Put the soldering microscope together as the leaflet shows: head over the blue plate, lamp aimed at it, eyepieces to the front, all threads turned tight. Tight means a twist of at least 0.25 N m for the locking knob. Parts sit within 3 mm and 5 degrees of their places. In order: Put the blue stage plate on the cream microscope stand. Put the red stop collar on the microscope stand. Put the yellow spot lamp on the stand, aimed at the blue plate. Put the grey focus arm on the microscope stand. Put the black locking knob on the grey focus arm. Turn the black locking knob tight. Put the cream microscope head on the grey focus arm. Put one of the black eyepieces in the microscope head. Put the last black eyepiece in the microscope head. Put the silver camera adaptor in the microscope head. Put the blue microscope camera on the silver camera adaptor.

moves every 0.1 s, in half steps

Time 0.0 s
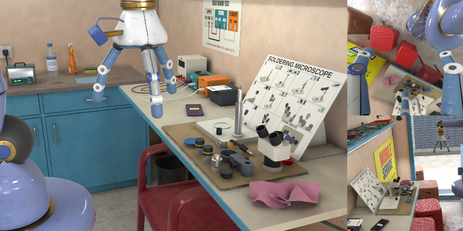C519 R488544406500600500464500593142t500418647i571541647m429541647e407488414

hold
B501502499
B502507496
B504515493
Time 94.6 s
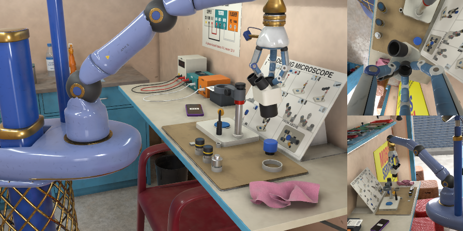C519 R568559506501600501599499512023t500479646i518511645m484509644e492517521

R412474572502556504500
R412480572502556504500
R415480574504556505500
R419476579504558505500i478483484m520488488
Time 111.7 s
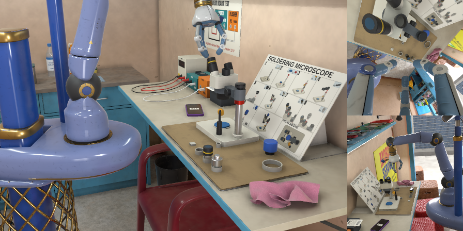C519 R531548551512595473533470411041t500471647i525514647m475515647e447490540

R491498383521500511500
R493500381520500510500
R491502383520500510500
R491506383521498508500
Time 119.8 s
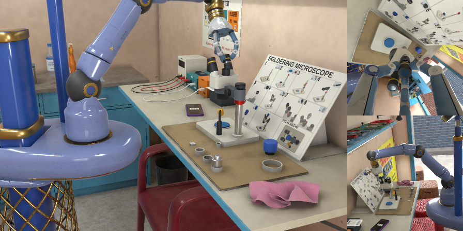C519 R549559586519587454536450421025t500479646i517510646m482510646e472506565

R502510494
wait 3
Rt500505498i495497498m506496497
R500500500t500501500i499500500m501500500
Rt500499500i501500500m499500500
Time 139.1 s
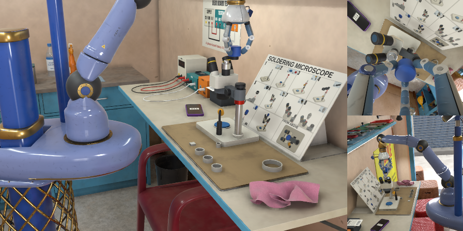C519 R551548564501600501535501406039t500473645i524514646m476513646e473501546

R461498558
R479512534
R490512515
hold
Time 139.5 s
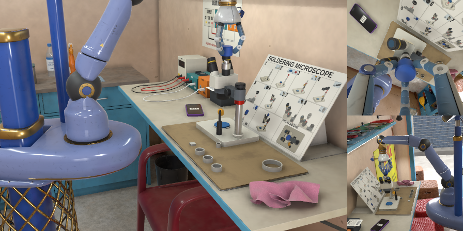C519 R547549570501600501535501406039t500473645i524514646m476513646e468499548

hold
Rt500507498i487494495
hold
R501500498
R503504499497502501500
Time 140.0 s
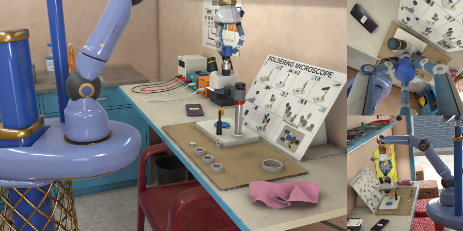C519 R547549570501600502535501406039t500473646i524514646m476513646e468499548

R503508499
R500512500500500500500
R498516499
R498516499
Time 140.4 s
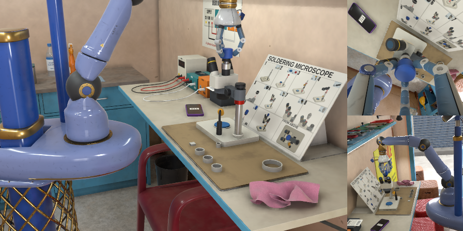C519 R547552570501600501534501406039t500473646i524514646m476513646e469499548

R500510500
hold
hold
Rt500504499i494497498m506497498
R500500500t500501500i499500500m501500500
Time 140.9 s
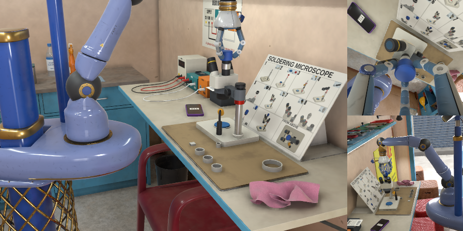C519 R547553570501600501534501406039t500473646i524514646m476513646e468499548

Rt500499500i501500500m499500500
Rt500498500i501501500m499501500
Rt500498500i502501500m498501500
Rt500497500i502501500m498501500
Rt500497500i503502500m497502500
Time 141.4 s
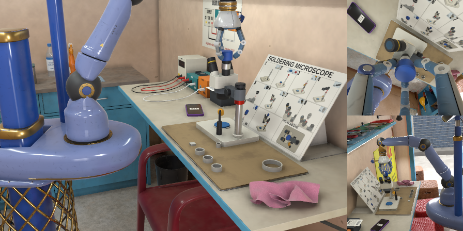C519 R547553570501600501534501406046t500469646i527515646m473515646e468499548

Rt500497500m497502500
Rt500497500
Ri502501500
R500488500m499501500
R500468500
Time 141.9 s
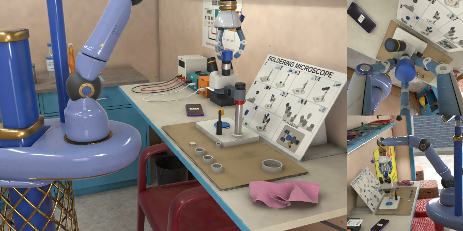C519 R547552570501600501534501406052t500466646i530517646m470517646e468499548

R494454501497500493500
R485452502496500481500t500499500
R457460501493500477500
R421474497490502482500
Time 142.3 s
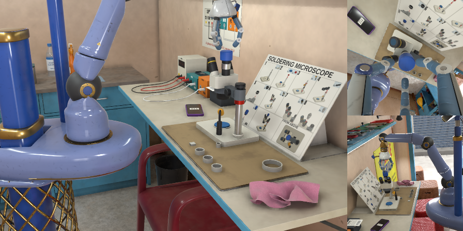C519 R544543571511599498534494406053t500465646i530517646m470517646e460494547

R400484498489502488500
R392490498487502494500
R395490512488502497500
R403486533487504499500
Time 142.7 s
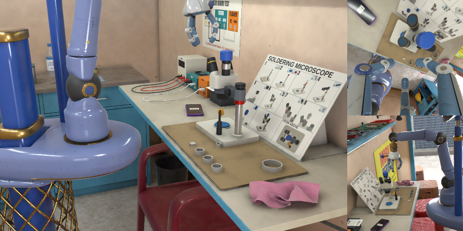C519 R522541571518598490532484407054t500465646i530517646m470517646e439488539

R428482561488504500500
R461480587491502504500
R490482601
R504484602
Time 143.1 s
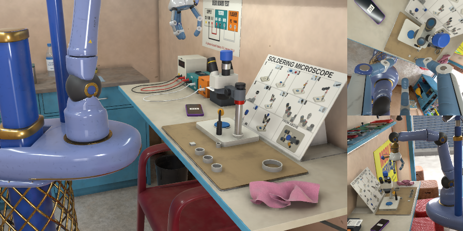C519 R512537586518597483531478407054t500465646i530517646m470517646e441489543

R503486585
R497490557501500498500
R492496531502500497500
hold
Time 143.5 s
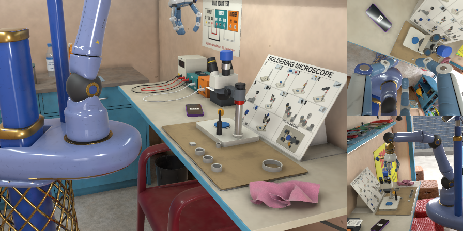C519 R512535599518597483530478407054t500465646i530517646m470517646e446491551

hold
hold
hold
hold
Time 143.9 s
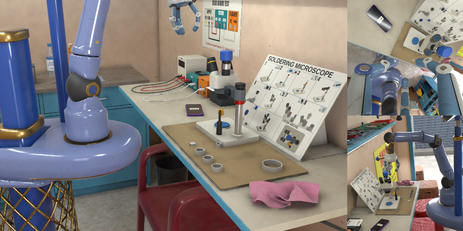C519 R512535600519597484530479407054t500465646i530517646m470517646e446491551

hold
hold
hold
hold
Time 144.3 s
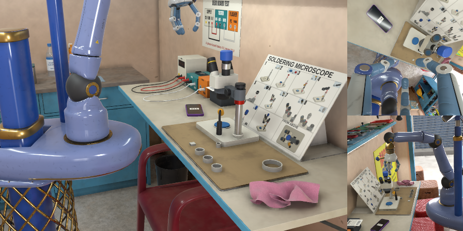C519 R512535599519597484530479407054t500465646i530517646m470517646e446491551

hold
hold
hold
hold
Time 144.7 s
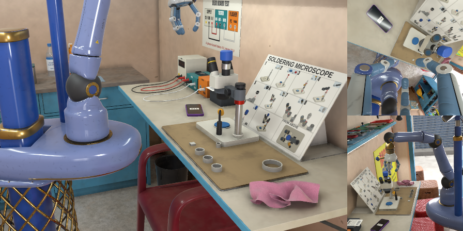C519 R512535599519597484530479407054t500465646i530517646m470517646e446491551

done
